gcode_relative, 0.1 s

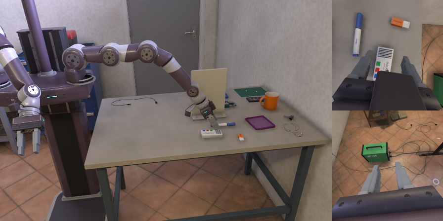R 456 61 1026, 76 7 -65, 10 -100 0, 36. L 151 823 878, 7 52 -85, 99 -14 0, 70. Base. Camera 1222 462 1522, -89 9 -45, 13 99 -4

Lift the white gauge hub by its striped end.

T2 G91 G1 X-0.9 Y1.0 Z-4.9 A0.0 B0.0 C0.0 S67.0
